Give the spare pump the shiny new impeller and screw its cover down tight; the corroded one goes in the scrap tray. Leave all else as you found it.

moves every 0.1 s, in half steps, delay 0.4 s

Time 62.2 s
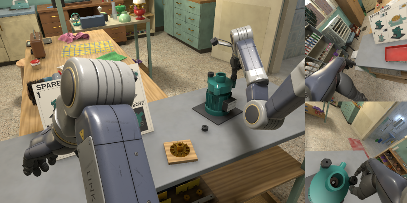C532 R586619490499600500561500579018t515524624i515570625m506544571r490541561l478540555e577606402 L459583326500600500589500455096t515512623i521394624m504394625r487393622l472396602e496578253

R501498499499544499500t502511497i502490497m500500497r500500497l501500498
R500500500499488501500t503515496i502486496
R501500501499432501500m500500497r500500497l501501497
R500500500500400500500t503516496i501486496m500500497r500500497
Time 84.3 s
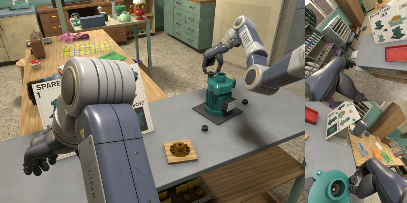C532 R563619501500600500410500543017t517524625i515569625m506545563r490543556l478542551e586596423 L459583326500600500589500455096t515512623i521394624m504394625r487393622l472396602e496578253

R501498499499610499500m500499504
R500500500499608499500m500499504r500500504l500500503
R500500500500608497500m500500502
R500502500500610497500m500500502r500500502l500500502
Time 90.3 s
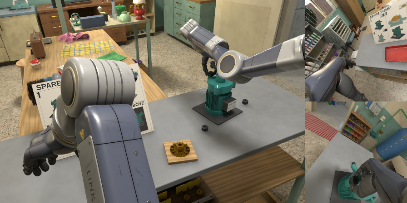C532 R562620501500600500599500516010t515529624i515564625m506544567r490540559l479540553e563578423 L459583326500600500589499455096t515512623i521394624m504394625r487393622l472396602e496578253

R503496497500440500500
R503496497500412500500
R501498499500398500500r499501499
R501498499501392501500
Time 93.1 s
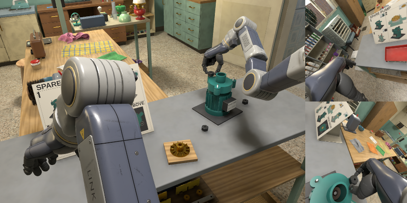C532 R563619501500600499418500558015t517526624i515568625m506545563r490543556l478541551e583598419 L459583326500600500589500455096t515512623i521394624m504394625r487393622l472396602e496578253

R500498500499610499500m500500501r500500501l500500501
R500500500499610499500i500501500m500499504r500499502
R500502500499610499500
R500504500499610499500t499499500m500499504r500500502l500500501
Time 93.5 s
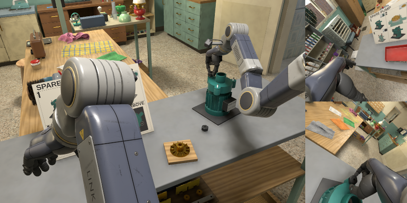C532 R563618501499600499487500599016t517525624i515568625m506545563r490543556l478541551e577604408 L459583326500600500589500455096t515512623i521394624m504394625r487393622l472396602e496578253

R500502500499610499500t498501501i500498501m500500508r500498508l501498507
R501500499499604499500t498508501i500496501
R501500499499596499500i500495500l501498506
R504500498499572499500t500502500i501493499r500500502
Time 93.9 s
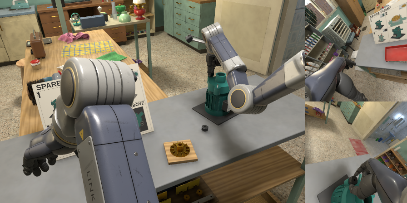C532 R563619501498600500564501577016t517525624i515569625m506544567r490542558l478541552e568596410 L459583326500600500589500455096t515512623i521394624m504394625r487393622l472396602e496578253

R504498498499536499500t502504498i501493498
R504498498500492500500t503511496i502487496m500500498r500501498l500500498
R501498499500448503500t504519494i502484494m500500497r500500497l501500497
R500498497501418501500m500500497
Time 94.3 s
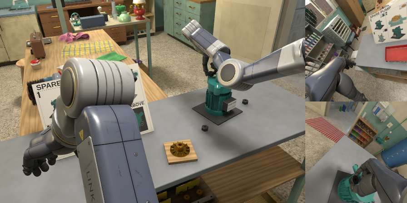C532 R562620501499600500598501519011t513528625i515566626m506544574r490540566l479539560e563580422 L459583326500600500589500455096t515512623i521394624m504394625r487393622l472396602e496578253

R500498497501402499500m500500497r500500497l501501497e518576437
R501498499501394499500t501518495m500500497r500500497
R501498499501390501500t501517495i503484495m500500497l500500498
R503498497501388501500m500500497r500500497l500500498
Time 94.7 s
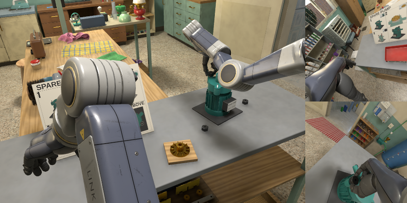C532 R563620501499600499588501548010t515528624i515564625m506544571r490540563l479539557e564589416 L459583326500600500589500455096t515512623i521394624m504394625r487393622l472396602e496578253

R503498497501388499500
R501498499501390499500i502483495m500500497r500501497l500501498
R503498500501390501500
R503498500500388503500t500517495m500500497r500501498l500501498
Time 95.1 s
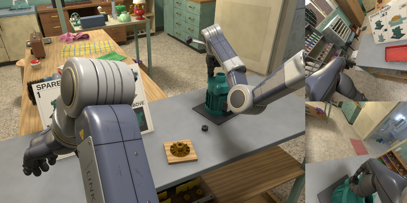C532 R563620501499600499525501597010t516529624i516564625m507544568r490540560l479539555e572601406 L459583326500600500589499455096t515512623i521394624m504394625r487393622l472396602e496578253

R503498500500388500500
R503498500500388500500
R503498500499388501500t500517495m500501499r500501499l500501499
R504498498499390501500
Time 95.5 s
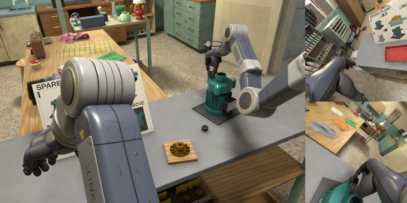C532 R562620501500600500446500584010t516529624i515564625m507544565r490541558l479541552e580602412 L459583326500600500589500455096t515512623i521394624m504394625r487393622l472396602e496578253

R504498498499402501500
R504498498500412500500t499517495r499501499
R504498498500430500500t499510497i502490497r500501500
R504498498500464500500t499502500i500498500r500500501
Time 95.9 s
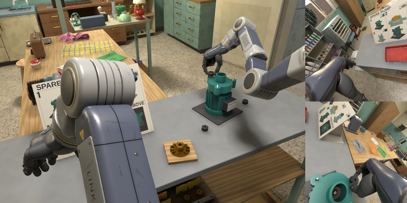C532 R562620501500600500401500517010t516529624i515564625m507545563r490542556l478542551e587591428 L459583326500600500589500455096t515512623i521394624m504394625r487393622l472396602e496578253

R504496498499504499500t500499500i500501500r500499500
R503496497497544500500t500497500i500502500
R503496497497570500500t499496500i500503500
R504496496499588499500i500503500e466572437
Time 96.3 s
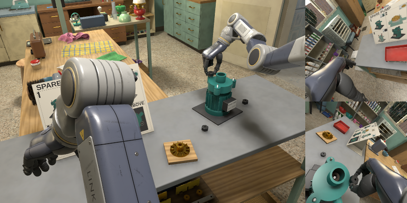C532 R562620501499600501405499469011t517529624i515565626m507545563r490542556l478542551e592578438 L459583326500600500589500455096t515512623i521394624m504394625r487393622l472396602e496578253

R501494496499600499500
R501494496500608500500m500500501r500500501l500499501
R501492496500610500500m500499505r500500502l500498504
R503494497499610501500m500500506r500499506l500499503
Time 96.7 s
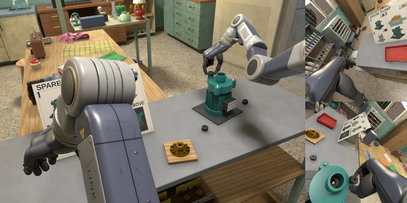C532 R563619501499600500401500515017t516525624i515569626m507545563r490541556l478542551e587590429 L459583326500600500589499455096t515512623i521394624m504394625r487393622l472396602e496578253

R501496499499608499500t499499500m500500506r500499504l501499506
R499498499499608499500m500500503l501499504
R499498499499610499500m500500502r500500502l501499504
R500500500499610499500m500500502r500500502
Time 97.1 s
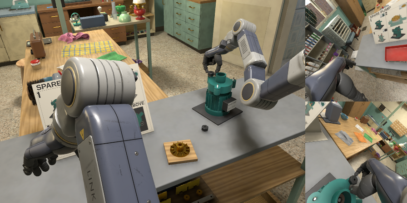C532 R563618501499600499444500583017t516525624i515570626m507544567r490541559l478540554e581602413 L459583326500600500589500455096t515512623i521394624m504394625r487393622l472396602e496578253

R500502500500610497500r500500502l500500502
R500502500500610497500m499500502r500500502
R500502500499610499500t500501500i500498500m499499503r500500503
R501500499499604499500t500505500i500494500
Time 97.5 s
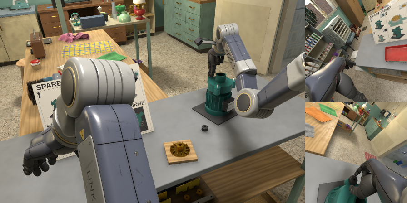C532 R563618501498600499522501598018t515524624i515570626m507544570r490540563l479539558e573602407 L459583326500600500589500455096t515512623i521394624m504394625r487393622l472396602e496578253

R503500500497598497500i500493500
R503500500499582499500t500505500i500493500
R503498497500546500500t500501500i500497499
R503496497500514500500t501507498i501491497m500500499r500500499l501500499
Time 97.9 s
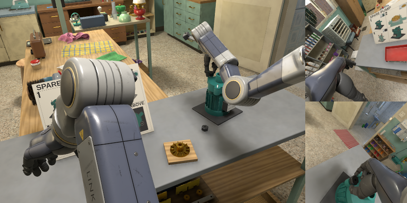C532 R562620501498600500586501552016t515525624i515568626m506543573r490540566l478539559e564590414 L459583326500600500589500455096t515512623i521394624m504394625r487393622l472396602e496578253

Rt502514496i502486495m500500497r500500497l501500497
Rt502519494i502482494
R501498499500488500500m500500497r500500497
R501498499500456500500i503483495m500500497r500500497l501500498
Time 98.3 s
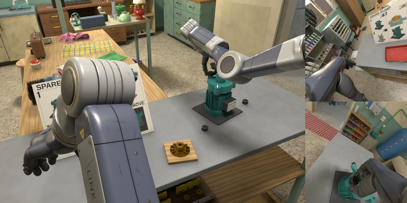C532 R563620501499600500599501516012t515527625i515564626m506543574r490540566l479539559e563578423 L459583326500600500589500455096t515512623i521394624m504394625r487393622l472396602e496578253

R501496496501426501500t502517495m500500497l501500498
R501496496501410501500m500500497r500500497l500500498
R501498499500404500500i503482494m500500497r500500497l500500498
R501498499501402499500e527554457
